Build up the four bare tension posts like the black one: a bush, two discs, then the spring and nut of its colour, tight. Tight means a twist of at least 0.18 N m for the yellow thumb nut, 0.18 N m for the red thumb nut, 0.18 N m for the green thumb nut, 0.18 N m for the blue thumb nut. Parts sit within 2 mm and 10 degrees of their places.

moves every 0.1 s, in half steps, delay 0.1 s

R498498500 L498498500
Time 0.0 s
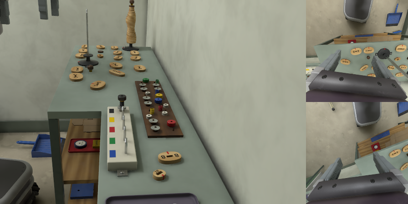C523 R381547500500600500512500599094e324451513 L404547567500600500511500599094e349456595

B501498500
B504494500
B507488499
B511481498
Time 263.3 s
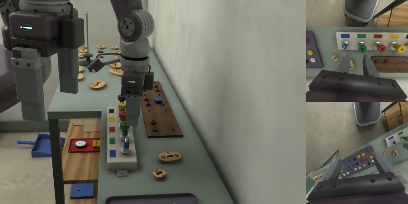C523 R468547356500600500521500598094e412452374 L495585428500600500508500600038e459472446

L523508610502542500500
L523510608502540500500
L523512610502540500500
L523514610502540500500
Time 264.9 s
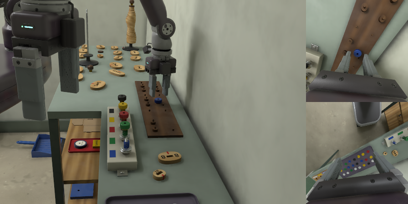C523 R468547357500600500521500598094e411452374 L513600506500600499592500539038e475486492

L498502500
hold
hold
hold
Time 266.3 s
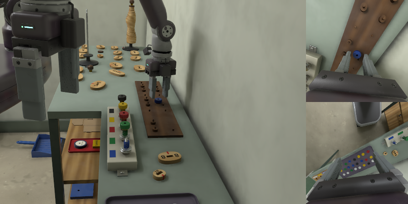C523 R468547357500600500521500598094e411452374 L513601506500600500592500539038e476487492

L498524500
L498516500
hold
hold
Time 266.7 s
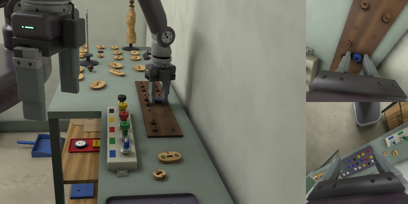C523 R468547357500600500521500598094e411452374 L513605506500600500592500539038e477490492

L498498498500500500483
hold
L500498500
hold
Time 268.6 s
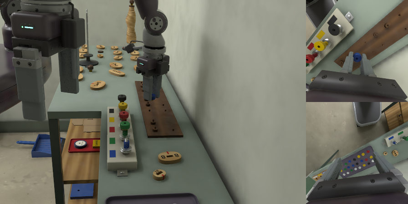C523 R468547357499600500521500598094e412452374 L505589471501600501564499577025e467474471

L471486394498460500500
L471488394498460502500
L471488394498460500500
L473488393498460500500
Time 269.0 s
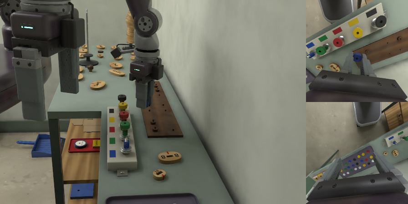C523 R468547356499600500521500598094e412452374 L500587449500600501540499592025e463471458

L472490396498460500500
L472494396498460500500
L474494399498460500500
L476496405498460500500
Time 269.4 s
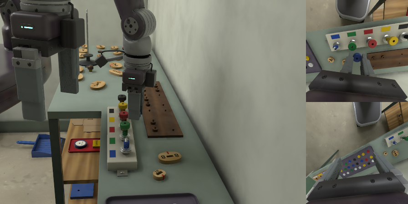C523 R468547356500600500521500598094e412452374 L495585428500600501512499599025e459472447

L479502421498460500500
L482506436498462500500
L490512463498474500500
L495516487
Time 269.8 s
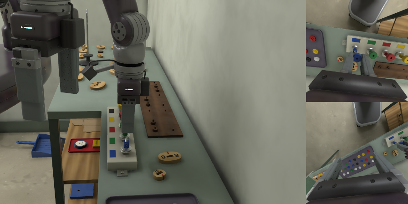C523 R468547356500600500521500598094e412452374 L492587414500600501487499599025e458474439

L498512498
hold
hold
hold
hold
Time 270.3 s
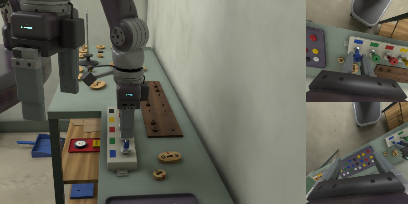C523 R468547356500600500521500598094e412452374 L492588414500600500486500599025e459475439

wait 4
L498498502
L499498504
hold
hold
hold
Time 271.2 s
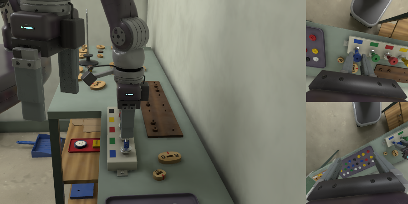C523 R468547356500600500521500598094e412452374 L492588414500600500486500599025e459475439

L498504500500488500500
L498510500500476498500
L498510500500470498500
L498508500500470500500
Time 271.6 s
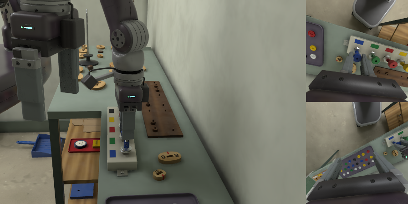C523 R468547356500600500521500598094e412452374 L492590414500600500473500596025e459476438

L498504500500470500500
L498502502500478500500
L498498502500526500500
L498498502500578500500
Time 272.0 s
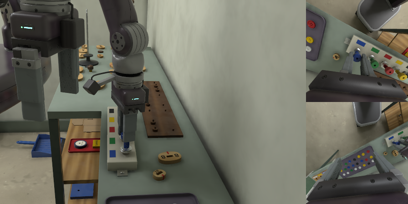C523 R468547356500600500521500598094e412452374 L492591414500600500467500594025e460477438

L498498502500606500500
L498498502500610500500
L498498502498610500500
L498498502498612500500
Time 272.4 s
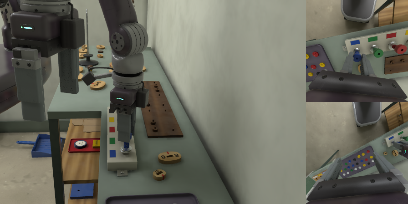C523 R468547356500600500521500598094e412452374 L492591414500600500543500590025e460477438

L498498502500612500500
L498498502500610500500
L498500502500610500500
L498500502500610500500
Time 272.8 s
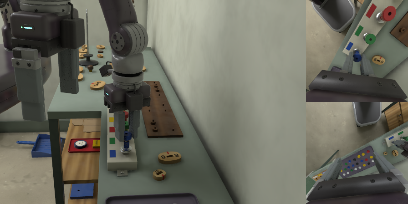C523 R468547356500600500521500598094e412452374 L491591414500600500595500531025e460477438

L498500502500612500500
L498500502500614500500
L498500502500612500500
L498500502500612502500
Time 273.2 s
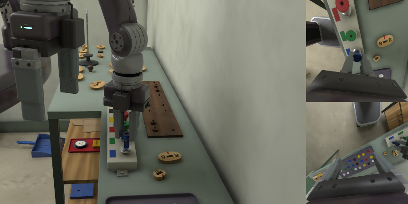C523 R468547356500600500521500598094e412452374 L491591414501600500588500453025e459477438

L498500502500612502500
L498500502500612500500
L498500502500610500500
L500500502500612500500
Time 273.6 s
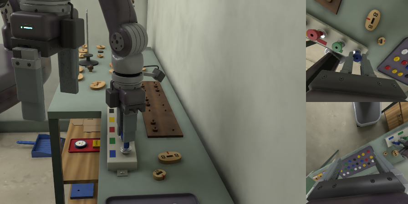C523 R468547356500600500521500598094e412452374 L491591414500600500527500404025e460477438

L500500502500612500500
L500500502500604500500
L500500502500566500500
L500500502500526500500
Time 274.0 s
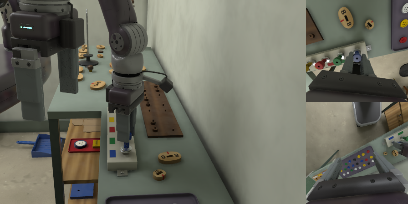C523 R468547356500600500521500598094e412452374 L491591414500600500461500408025e460477438

hold
hold
L500500502500452500510
L500500502500406500508
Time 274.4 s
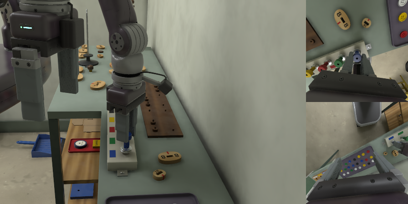C523 R468547356500600500521500598094e412452374 L491591414500600500469500405035e460477438

L498498502500386500500
L498498500500386500500
L498498500500384498500
L498498500502384498500
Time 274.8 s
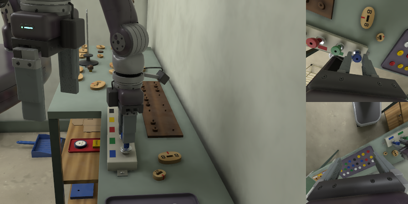C523 R468547356500600500521500598094e412452374 L492591414500600500540500408033e460477438

L498498500500384500500
L498498500500384500500
L498498502500386500500
L498498502500386500500
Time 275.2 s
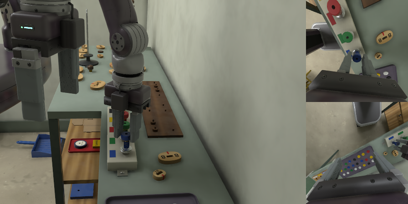C523 R468547356500600500521500598094e412452374 L492591414500600500598500478033e460477438

L498498502500384500500
L498498500502384500500
L498498500502384500500
L498500500500386500500
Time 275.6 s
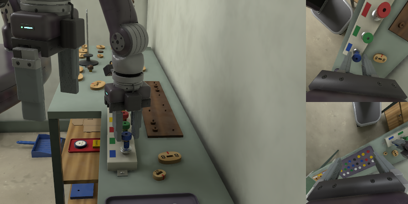C523 R468547356500600500521500598094e412452374 L492591414500600500587500549033e460477438

L498500502500386498500
L498498502500384498500
L498498500500384500500
L498498500500384500500
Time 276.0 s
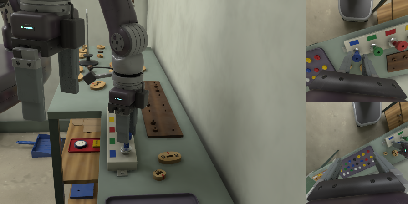C523 R468547356500600500521500598094e412452374 L492591414500600500512500599033e460477438

L498498502500386500500
L498498502500386498500
L498498500500384498500
L498498500500384500500
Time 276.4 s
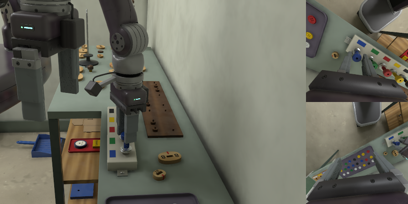C523 R468547356500600500521500598094e412452374 L492591414500600500434500575033e460477438

L498498500500386500500
L498498502500386500500
L498498502500386498500
L498498502500384498500
